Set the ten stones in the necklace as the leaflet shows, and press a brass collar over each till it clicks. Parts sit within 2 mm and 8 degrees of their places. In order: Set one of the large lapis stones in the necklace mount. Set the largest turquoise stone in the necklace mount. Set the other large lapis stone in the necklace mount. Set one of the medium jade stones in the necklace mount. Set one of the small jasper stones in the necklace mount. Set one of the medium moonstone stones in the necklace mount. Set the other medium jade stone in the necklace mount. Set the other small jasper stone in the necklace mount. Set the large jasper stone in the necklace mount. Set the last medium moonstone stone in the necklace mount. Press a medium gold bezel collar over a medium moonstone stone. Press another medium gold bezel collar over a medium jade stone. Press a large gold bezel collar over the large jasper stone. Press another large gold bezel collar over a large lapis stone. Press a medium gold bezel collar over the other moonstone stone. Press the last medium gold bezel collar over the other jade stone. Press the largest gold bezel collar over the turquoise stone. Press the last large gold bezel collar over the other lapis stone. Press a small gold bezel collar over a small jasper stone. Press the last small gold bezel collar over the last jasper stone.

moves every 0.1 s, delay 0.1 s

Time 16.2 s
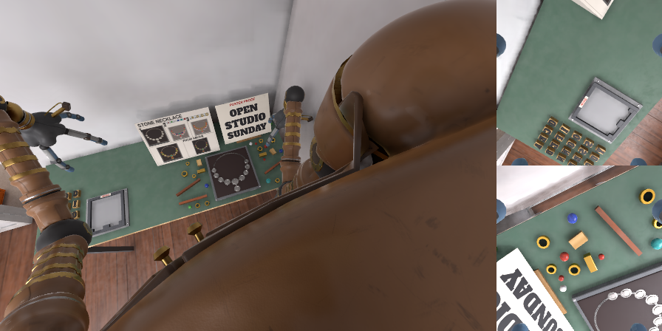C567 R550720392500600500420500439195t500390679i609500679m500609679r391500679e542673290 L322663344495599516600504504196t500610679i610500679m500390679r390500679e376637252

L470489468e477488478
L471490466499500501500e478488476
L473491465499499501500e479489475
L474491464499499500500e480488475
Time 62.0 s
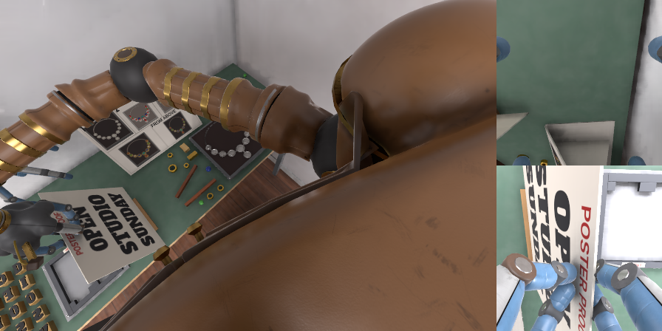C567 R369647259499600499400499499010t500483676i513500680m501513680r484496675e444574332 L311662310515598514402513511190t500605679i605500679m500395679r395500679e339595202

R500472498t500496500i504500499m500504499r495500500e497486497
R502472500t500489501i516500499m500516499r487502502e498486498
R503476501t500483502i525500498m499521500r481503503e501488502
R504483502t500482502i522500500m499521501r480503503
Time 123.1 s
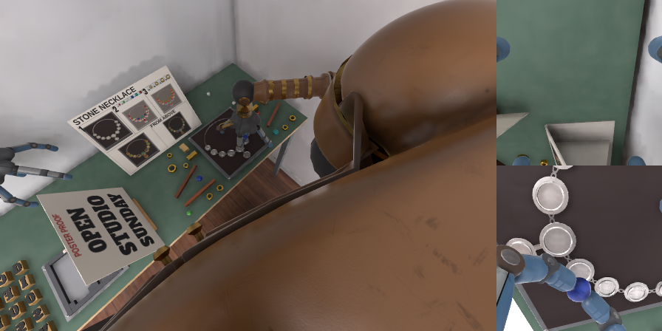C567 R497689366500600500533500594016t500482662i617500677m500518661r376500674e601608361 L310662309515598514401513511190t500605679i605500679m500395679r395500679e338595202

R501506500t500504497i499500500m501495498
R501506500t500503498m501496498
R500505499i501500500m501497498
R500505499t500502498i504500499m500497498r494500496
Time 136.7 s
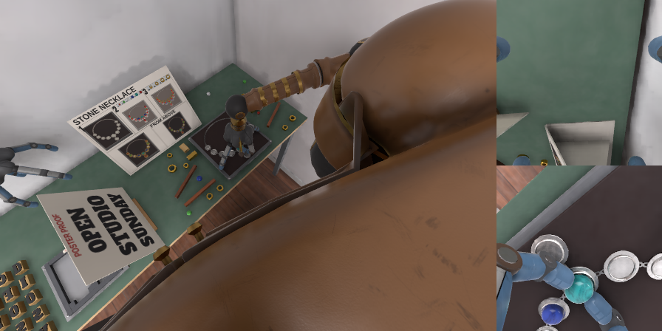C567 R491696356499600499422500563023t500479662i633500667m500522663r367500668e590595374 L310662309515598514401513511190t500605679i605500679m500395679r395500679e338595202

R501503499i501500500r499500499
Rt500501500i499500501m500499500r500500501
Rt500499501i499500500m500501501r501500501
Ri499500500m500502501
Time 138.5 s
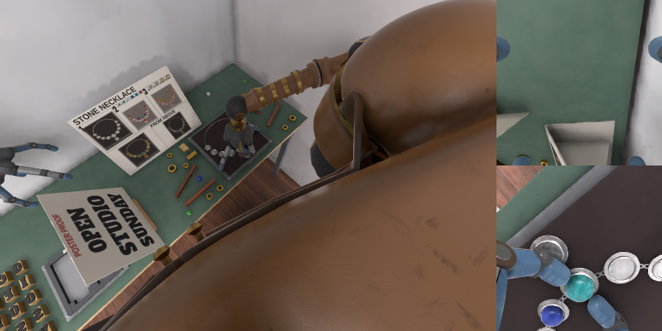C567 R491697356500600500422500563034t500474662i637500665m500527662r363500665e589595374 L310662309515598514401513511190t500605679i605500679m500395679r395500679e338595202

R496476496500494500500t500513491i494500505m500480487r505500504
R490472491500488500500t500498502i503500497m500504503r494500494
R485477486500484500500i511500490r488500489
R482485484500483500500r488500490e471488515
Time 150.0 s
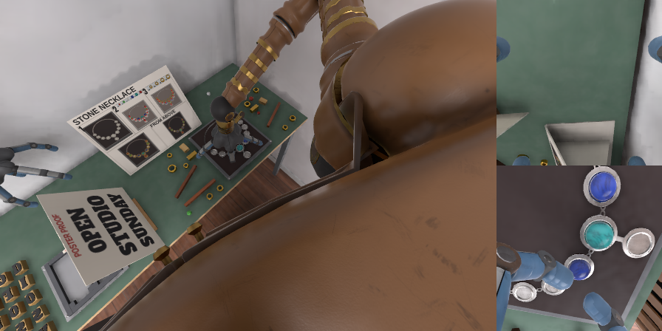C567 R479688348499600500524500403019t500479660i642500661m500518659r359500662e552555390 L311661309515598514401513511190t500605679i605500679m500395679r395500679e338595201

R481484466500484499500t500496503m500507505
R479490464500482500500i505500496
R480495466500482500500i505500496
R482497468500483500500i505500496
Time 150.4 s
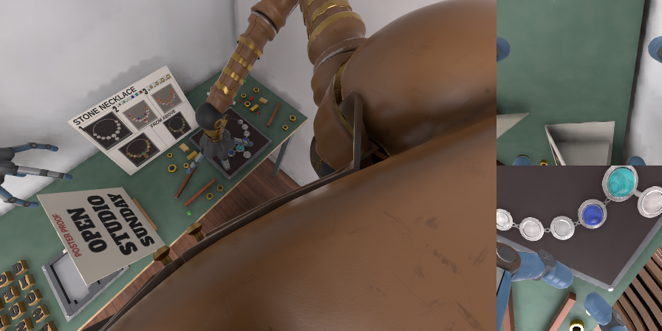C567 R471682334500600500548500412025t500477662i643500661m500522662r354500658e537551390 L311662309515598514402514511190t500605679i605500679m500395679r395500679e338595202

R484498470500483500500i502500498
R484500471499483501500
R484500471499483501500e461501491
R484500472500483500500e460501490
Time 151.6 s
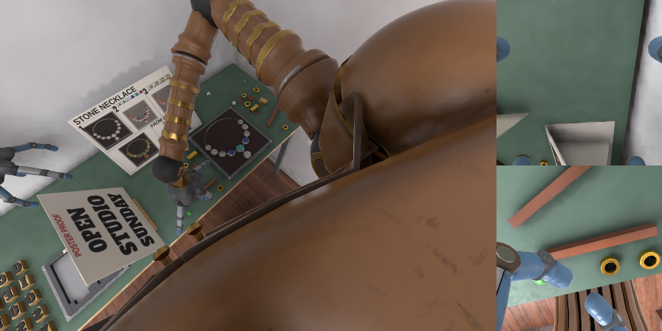C567 R446687294500600499597500476026t500477662i646500658m500523663r354500658e484558375 L311662310515598514401513511190t500605679i605500679m500395679r395500679e338594202

R483516469500487501500e466514474
R488512476500491501500
R493507486500495501500
R498503494
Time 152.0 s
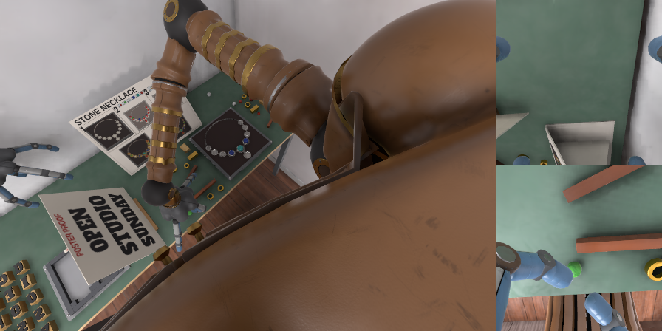C567 R439694282500600500600500493026t500477662i646500658m500523663r354500658e469566364 L311663310515598514402514511190t500605679i605500679m500395679r395500679e339595202

hold
hold
R501500500
R501501499
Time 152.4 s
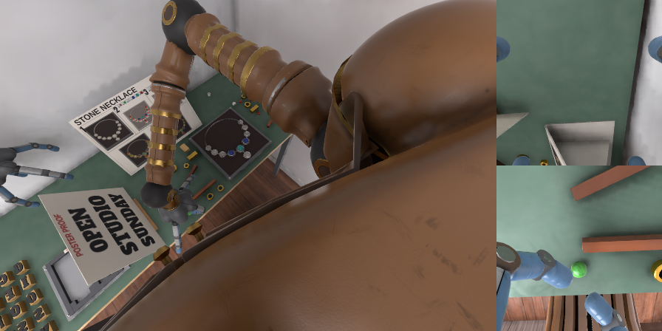C567 R438695281499600500600501494026t500477662i646500658m500523663r354500658e468567363 L311663310515598514402513511190t500605679i605500679m500395679r395500679e339595202

R501506499
R501511500
R502514500
R502515500
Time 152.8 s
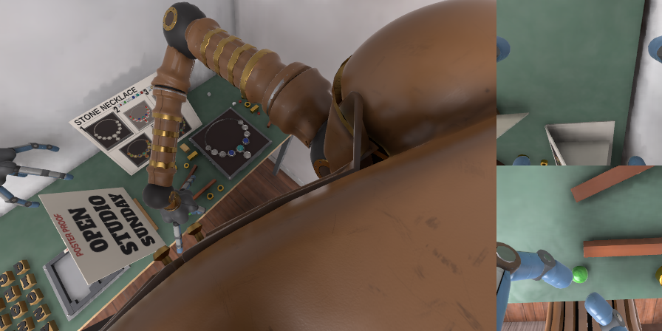C567 R438698281499600500600501494026t500477662i646500658m500523663r354500658e467569363 L311663310515598514402513511190t500605679i605500679m500395679r395500679e339595202

R501514500
R501511499
R502508499
R502505500
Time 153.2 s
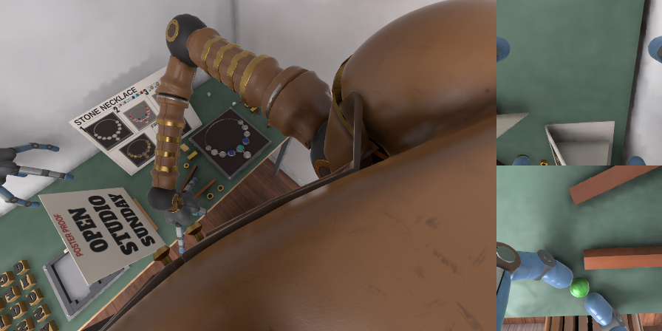C567 R438704281499600500600501494026t500477662i646500658m500523663r354500658e467574362 L311663310515598514402513511190t500605679i605500679m500395679r395500679e339595202

hold
Rt500500501
Rt500504501m500497501
hold
Rt500504501m500497501
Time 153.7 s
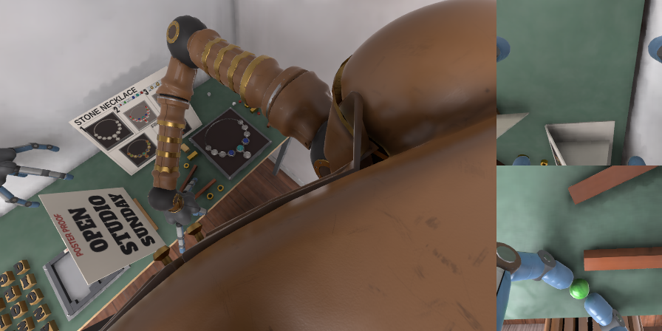C567 R438705281499600500600501494025t500478662i646500658m500522662r354500658e467575362 L311663310515598514401513511190t500605679i605500679m500395679r395500679e339595202

Rt500504501m500497501
Rt500499501m500500501
Rt500500499i499500501m500499499r501500501
Rt500501498i493500506m500497497r505500504
Rm500497498r508500507
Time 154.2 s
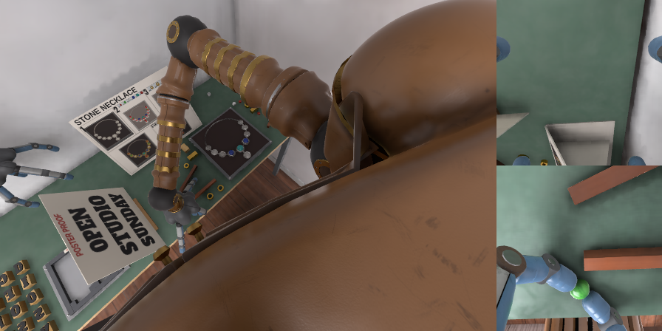C567 R438705281499600500600501494016t500482662i645500658m500518661r354500658e467575362 L311663310515598514402513511190t500605679i605500679m500395679r395500679e339595202

Ri492500506m500497499r508500506
Rt500501500i492500506r508500506
Ri492500506r507500505
Ri492500506r508500505
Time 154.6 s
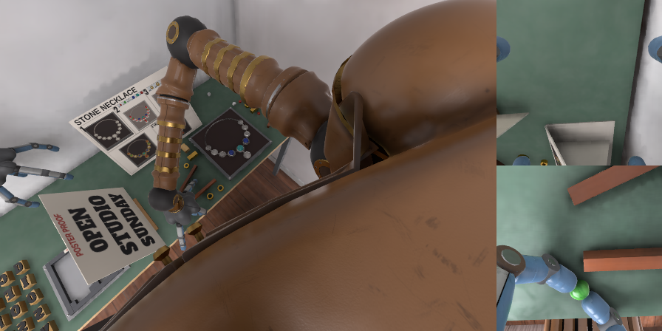C567 R438705281499600500600501493016t500483661i640500662m500518661r363500665e467575361 L311663310515598514402513511190t500605679i605500679m500395679r395500679e339595202

Ri492500506r507500505
R501497499t500504498m501494497r505500503
R501490499t500507496i492500506m501490494r505500503
R502480500t500507495i492500505m500490493
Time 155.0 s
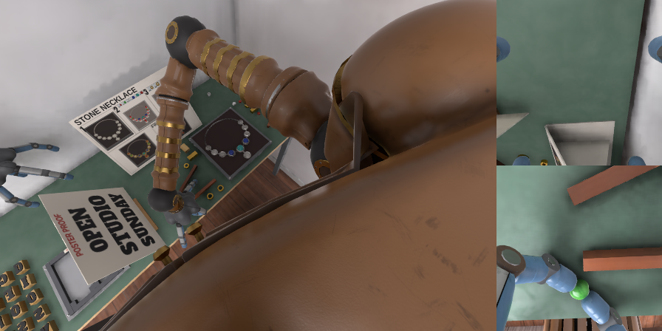C567 R438704281499600501600501494015t500483661i637500665m500518661r372500671e466574361 L311663310515598514402513511190t500605679i605500679m500395679r395500679e339595202

R502470502499501500500t500507496i492500505m500489493r505500502
R504467510499502500500i493500504r505500502e511471512
R508468521500504499500i492500504r505500502e519468517 Le500503504
R512474533500506499500t500508495i494500503m500488492r506500503e529470523
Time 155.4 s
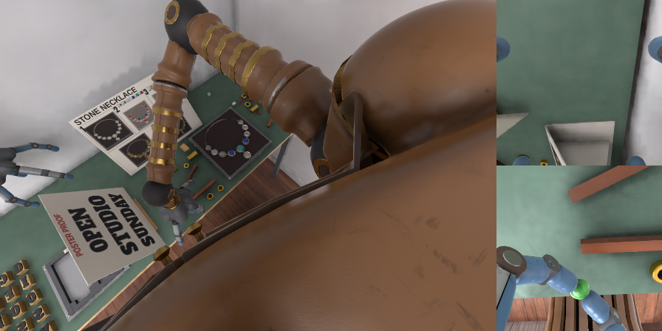C567 R439692283499600500600501492014t500484662i626500672m500517661r378500674e470565365 L311662310515598514402513511190t500605679i605500679m500395679r395500679e339595202

R513481541499507500500i494500503
R515487545500508500500i494500503
R515490547500509499500
R516494546500509499500
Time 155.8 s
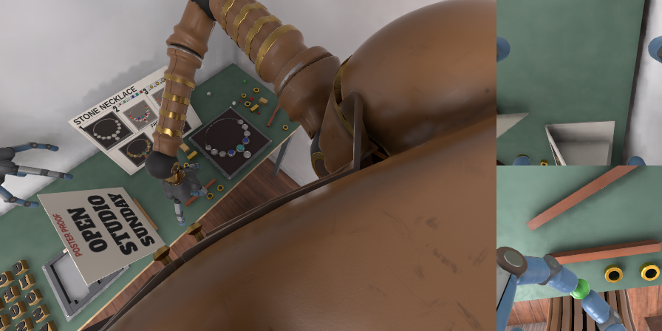C567 R443683298499600499599501483014t500484662i620500675m500517662r384500677e486553376 L311662310515598514402513511190t500605679i605500679m500395679r395500679e339595202

R515497546500510500500e539485516
R515502546500510500500
R516507547500509499500
R517510546500509499500
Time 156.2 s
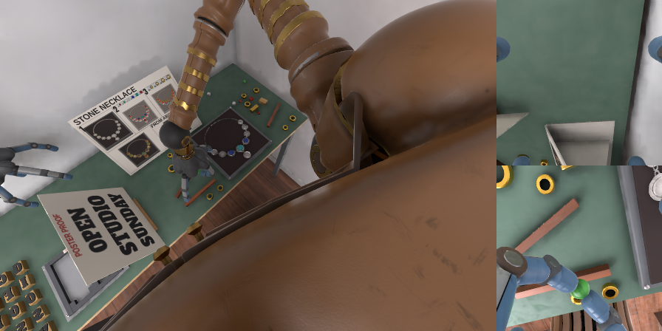C567 R450682321499600499594500467014t500484662i616500677m500517662r384500677e504547383 L311662309515598514402513511190t500605679i605500679m500395679r395500679e339595202

R517511546501508500500
R516511543501507500500e541515511
R514511538501506500500e539518510
R511509529500504501500e525509505
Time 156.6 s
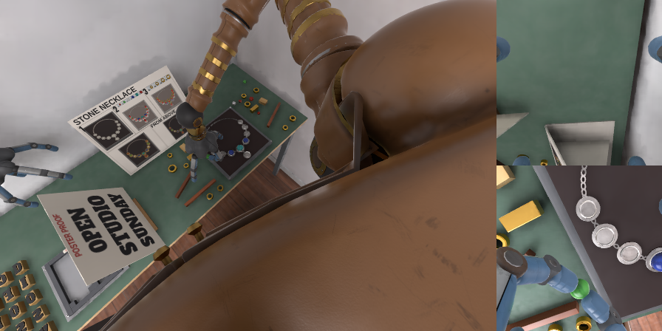C567 R457686341500600499589499455014t500484662i616500677m500517662r384500677e522548388 L311662309515598514402513511190t500605679i605500679m500395679r395500679e339595202

R507506520501502500500
R504503510501501500500
R502501503
hold
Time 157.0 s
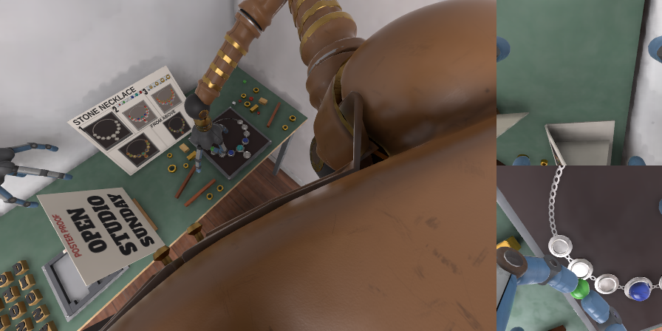C567 R460690351500600499587500452014t500484662i616500677m500517662r384500677e529551389 L311662309515598514401513511190t500605679i605500679m500395679r395500679e338595201

hold
hold
hold
R501502499t500506496m500489493
R501504499t500505497i499500500m500492495
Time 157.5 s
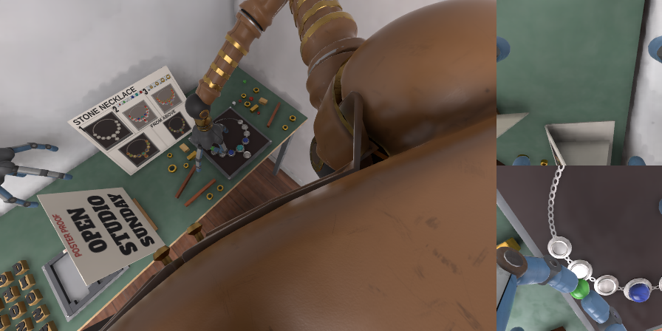C567 R460690351500600499587500452014t500484662i616500677m500517662r384500677e530551389 L311662309515598514402513511190t500605679i605500679m500395679r395500679e338595201

R502505499t500504498m500494496e502511501
R502506500t500503498m500495497e507516502
R501506500t500502498i501500499m500496497r499500499e507516502
R501505500i504500498m500497498r497500498e505515501
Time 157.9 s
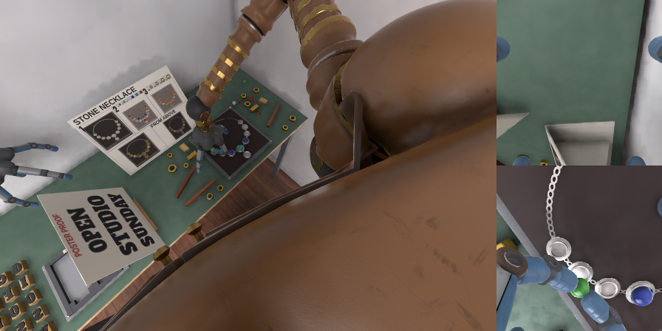C567 R461692351500600499587500452014t500484662i615500677m500517662r384500677e531555390 L311662309515598514402513511190t500605679i605500679m500395679r395500679e338595202

R501505500t500501499i507500497r494500497
R501505499i508500496m500498499r492500496
R501503499i508500496r492500496
R502502500i507500496r493500496
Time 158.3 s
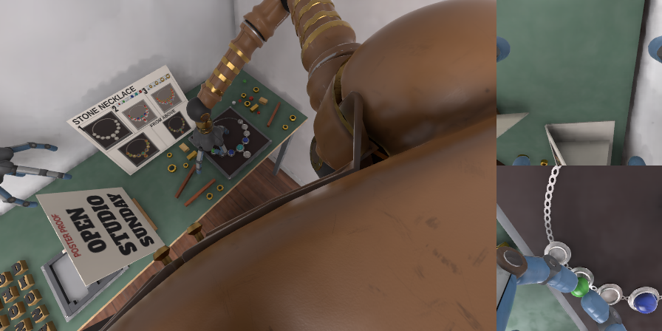C567 R460694351500600499587500451014t500484662i621500674m500517662r379500674e533559390 L311661309515598514401513511190t500605679i605500679m500395679r395500679e338595201

R502501500i506500497r494500497
Ri505500497r495500497
Rr496500498
Ri503500498
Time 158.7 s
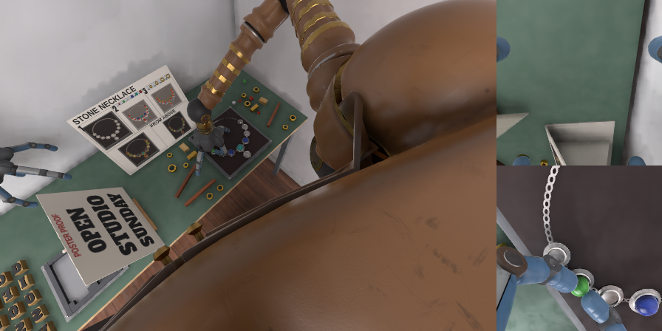C567 R460695351500600499587500451014t500484662i630500670m500517662r370500670e532559390 L311661309515598514402513511190t500605679i605500679m500395679r395500679e338595201

R501500500t500501500r498500499
R501501500i502500499m500499499r498500499
Ri502500499r498500498
R502502500i502500498
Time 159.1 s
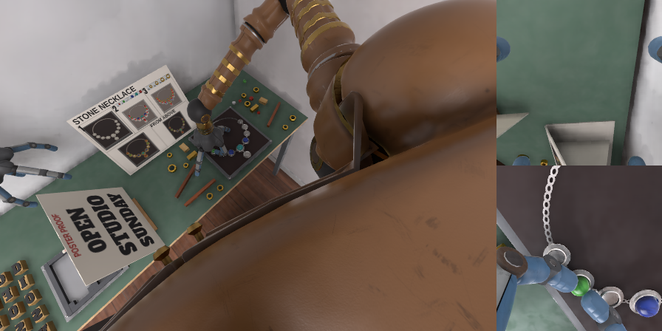C567 R460695351500600499587500451013t500484662i632500668m500517662r367500668e533560390 L311661309515598514402513511190t500605679i605500679m500395679r395500679e338595201

R502503500i502500499m500499500r498500498
R501502500i502500499
R501502499
Ri499500501m500499499r501500500
Rt500499501i498500501m500500499r501500501
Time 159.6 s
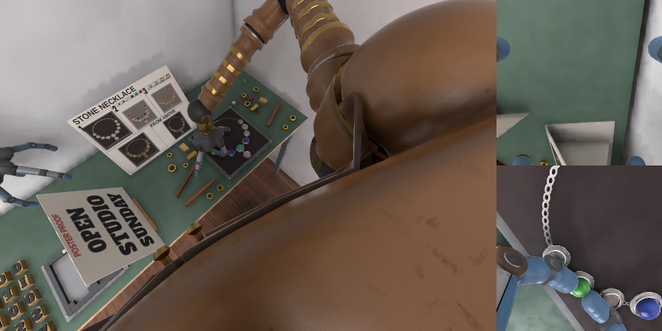C567 R460696351500600499587500452014t500484662i635500666m500517662r365500666e532560390 L311661309515598514401513511190t500605679i605500679m500395679r395500679e338595202

Rt500498501m500501500
R502502499t500497501m500502500
Rt500496501i500500499m500503500
Rt500496501i499500500m500504500
R501501500t500496502i499500501m500502501
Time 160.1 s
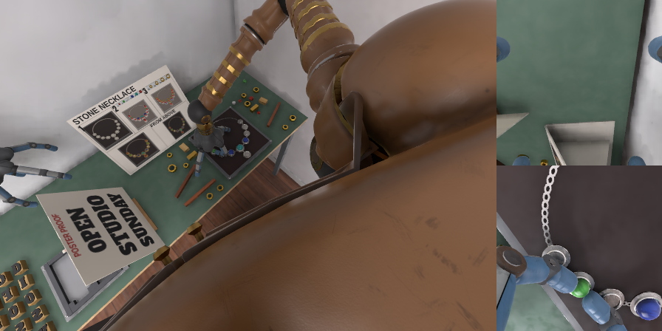C567 R460696351500600500587500452016t500483661i634500666m500519661r366500667e532560390 L311661309515598514402513511190t500605679i605500679m500395679r395500679e338595202

Rt500496502m500500501
Rt500496502i498500502m500499500
Rt500499501
hold
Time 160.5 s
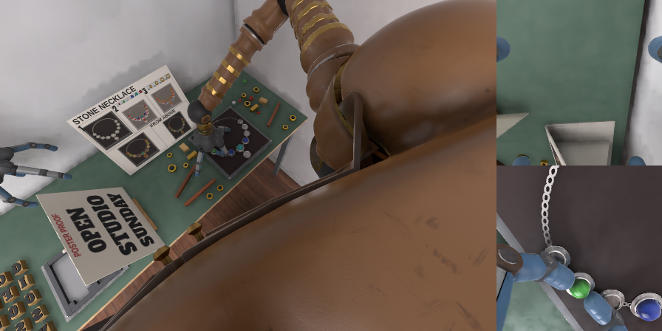C567 R460696351500600500587500452022t500480662i635500666m500521662r366500667e532561390 L311661309515598514402513511190t500605679i605500679m500395679r395500679e338595202

Ri498500501
R502499499i511500491m500501501r488500490
R502493499i506500495m500500501
R502485501i511500491r490500492
R503476505499502500500i506500495
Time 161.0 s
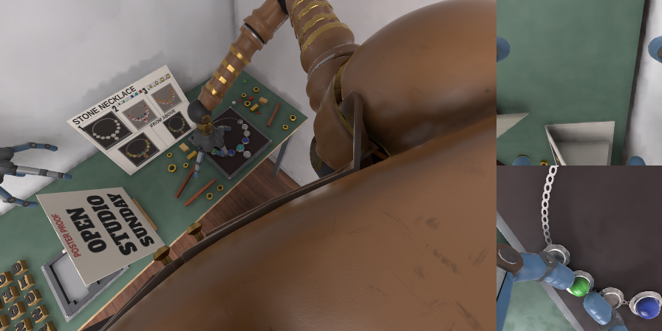C567 R461695351500600500587500452022t500479663i641500662m500521662r358500660e533560390 L311661309515598514402513511190t500605679i605500679m500395679r395500679e338595201

R506471511499505500500i504500497
R512474523500507500500
R517481535500509500500e528480499
R519488542500510500500e527486498
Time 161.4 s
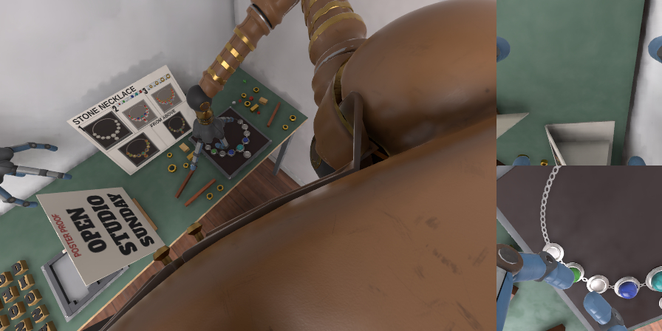C567 R463684357500600499584500446022t500479663i647500657m500520663r354500657e540550390 L311661309515598514402514511190t500605679i605500679m500395679r395500679e338595202

R520493545500511500500e527491498
R520496545500513500500e527496498
R520496546500514500500e524498497
R519498546500514500500e520500497
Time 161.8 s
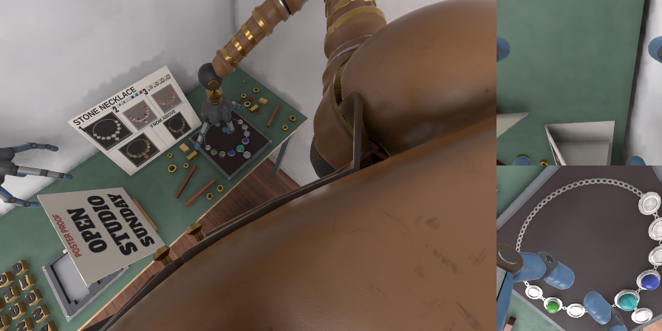C567 R471681376500600499573500432022t500479663i646500657m500520663r354500657e553546389 L311662309515598514401513511190t500605679i605500679m500395679r395500679e338595201

R518499546500514500500e518502498
R517501546501514500500e515506499
R517504546501514500500e510511500
R516507545501514500500e505515501
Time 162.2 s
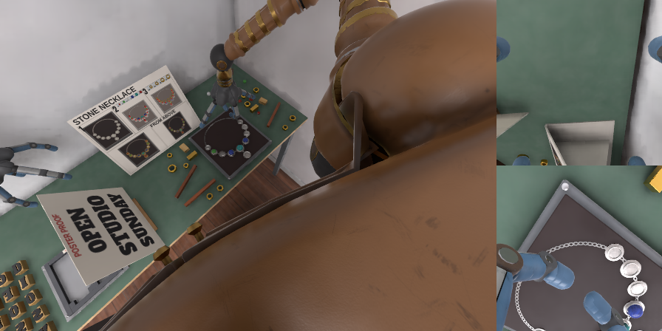C567 R479680397499600499556500417022t500479663i646500657m500520663r354500657e562546387 L311661309515598514401513511190t500605679i605500679m500395679r395500679e338595201

R515510545501513500500e504516501
R514514545501511500500e500521502
R513516543501510500500e495523503
R511518537501509500500
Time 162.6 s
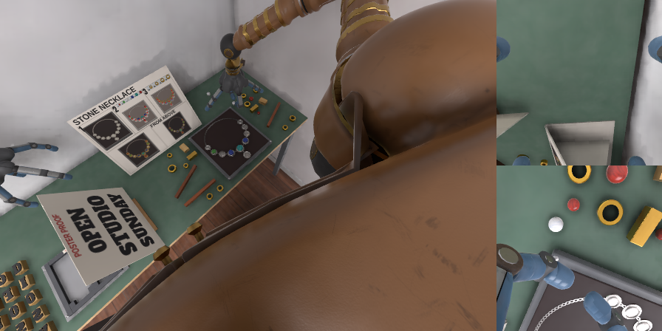C567 R486685418499600499539499408022t500479663i646500657m500520663r354500657e565553387 L311662309515598514401513511190t500605679i605500679m500395679r395500679e338595201

R509518531501507500500
R507514521501504500500
R504509512501502500500
R502504505
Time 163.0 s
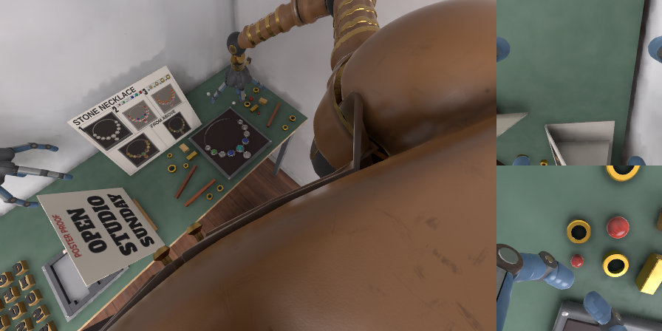C567 R490693432499600498528499404022t500479663i646500657m500520663r354500657e564562388 L311662309515598514401513511190t500605679i605500679m500395679r395500679e338595201

hold
hold
R500499499501500500500
R501499499
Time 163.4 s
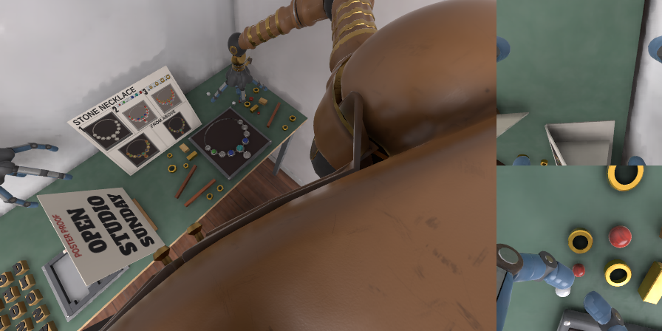C567 R490694434499600499528499404022t500479663i646500657m500520663r354500657e564564388 L311662309515598514401513511190t500605679i605500679m500395679r395500679e338595201

hold
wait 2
R500499499
R500498499
hold
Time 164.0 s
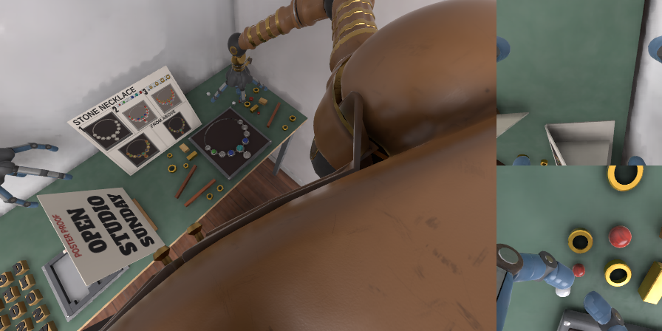C567 R490694434499600500528500404022t500479663i646500657m500520663r354500657e564563388 L311662309515598514401513511190t500605679i605500679m500395679r395500679e338595201

hold
hold
R500505499e493504501
R500511499e492509501
R500514499e496519500
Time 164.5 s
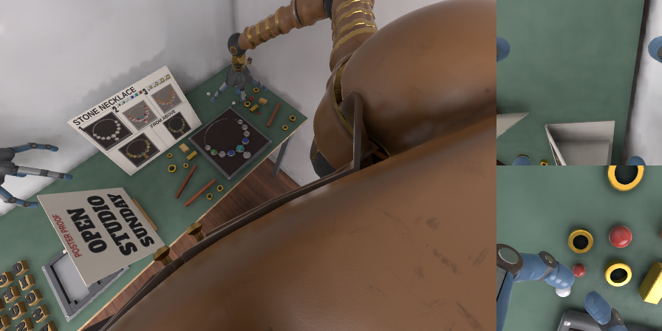C567 R490695434499600500528500404022t500479663i646500657m500520663r354500657e563563388 L311662309515598514401513511190t500605679i605500679m500395679r395500679e338595201

R500515499e502528498
R501514498
R501511499
R500507499
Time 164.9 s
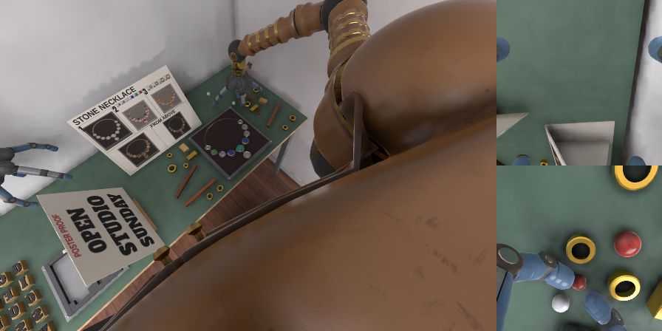C567 R490701433499600499528499404022t500479663i646500657m500520663r354500657e564571387 L311662309515598514401513511190t500605679i605500679m500395679r395500679e338595201

R500504499
R500502499
hold
Rt500502501m500498501
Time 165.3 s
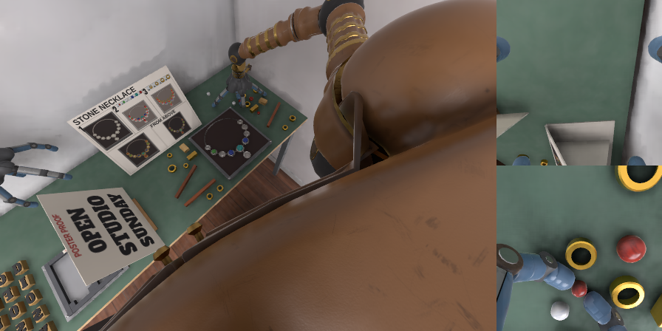C567 R490704434499600500528500404021t500480662i646500657m500520662r354500657e564573388 L311662309515598514401513511190t500605679i605500679m500395679r395500679e338595201

Rt500504501m500496501
Rt500504501m500496501
Rt500504501m500496501
Rt500499500m500500501
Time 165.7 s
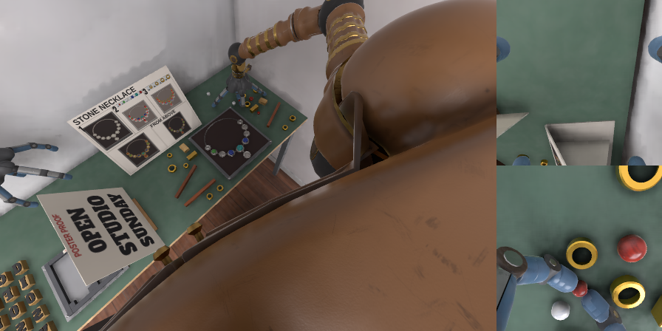C567 R490704434499600500528500404013t500484662i646500657m500517662r354500657e564573388 L311662309515598514401513511190t500605679i605500679m500395679r395500679e338595202

Rt500501499i499500501m500498498r502500502
Rt500502498i494500505m500496497r507500506
Ri491500507r508500506
Ri492500506r508500506
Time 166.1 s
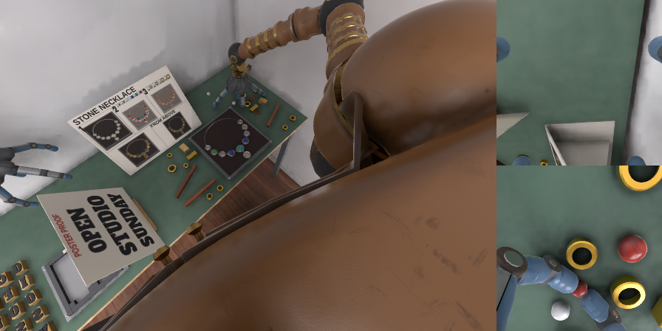C567 R490704434499600500528500404012t500484662i643500661m500516661r358500661e564573388 L311662309515598514401513511190t500605679i605500679m500395679r395500679e338595201

Ri492500506r508500506
Ri492500506r508500506
R501500499t500503498m500496497
R501494499t500506496i492500506m500491494r508500505
R501486499t500508495i492500506m499488492r508500505
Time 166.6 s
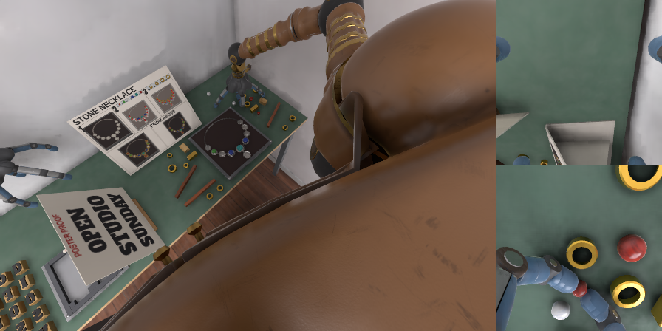C567 R490703434499600500528500404011t500484662i639500664m500515662r363500665e563573388 L311662309515598514401513511190t500605679i605500679m500395679r395500679e338595201

R501475498i492500505r508500505e502484501
R501466495i492500505r508500505e503477501
R502467485i492500505m500488492r508500505e508476499
R502473474i492500505r509500504
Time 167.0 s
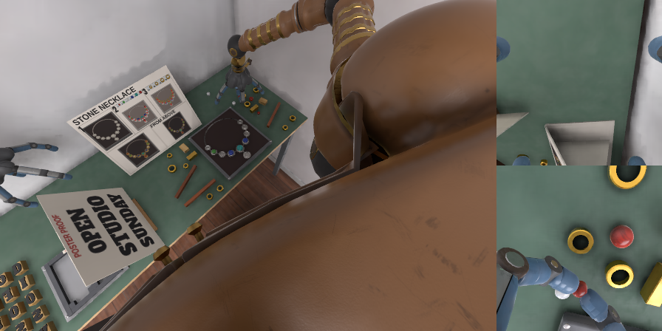C567 R490693433499600500528500404010t500485662i628500671m500515662r374500672e566565387 L311661309515598514401513511190t500605679i605500679m500395679r395500679e338595201

R502482463i494500503r507500503
R502491455r505500502e506486498
R503499452e505489498
R502504452i497500501r502500501e502495499
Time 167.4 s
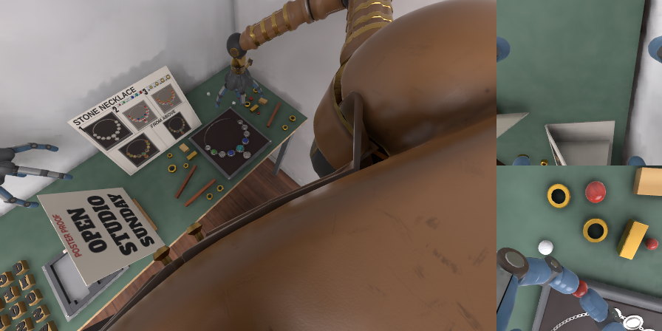C567 R491685418499600500528501404010t500485662i620500675m500515662r383500676e572555386 L311662309515598514402513511190t500605679i605500679m500395679r395500679e338595201

R502507457
R501508464i496500501
R501507473
R501504483
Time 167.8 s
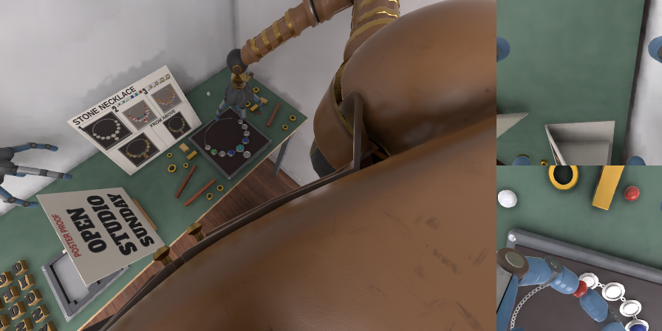C567 R491688399499600500528501404010t500485662i616500677m500515662r384500677e574553385 L311661309515598514402513511190t500605679i605500679m500395679r395500679e338595201

R501502492
hold
hold
hold
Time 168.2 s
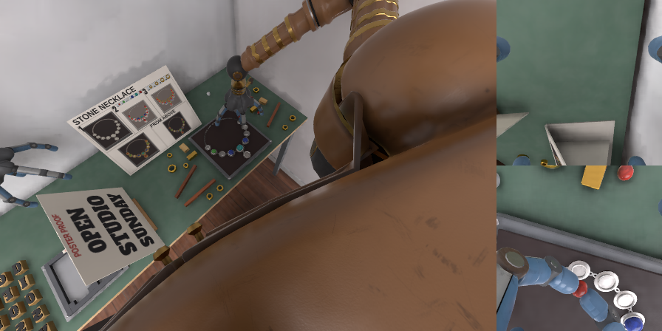C567 R491689394499600500528500404010t500485662i615500677m500515662r384500677e574554385 L311661309515598514401513511190t500605679i605500679m500395679r395500679e338595201

R500501499t500505496m500491494
R500504499t500504498m500493496
R501505500t500503498m500495497
R501505500t500502498i501500500m500496497
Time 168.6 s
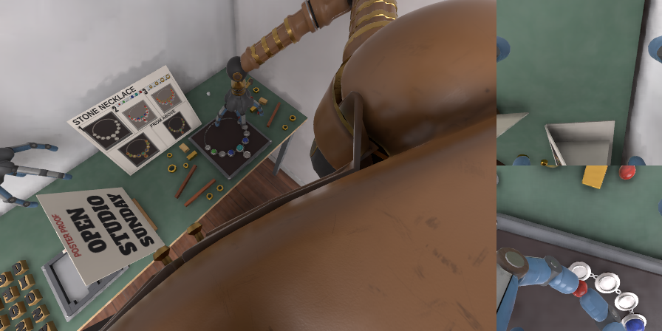C567 R491691394499600500528500404010t500485662i615500677m500515662r384500677e574555385 L311661309515598514401513511190t500605679i605500679m500395679r395500679e338595201

R500506499t500502499i503500499m500497498r498500499
R500506499i505500498r495500498
R501505499t500502499i507500497m500498499r493500497
R501504499i508500496r492500496
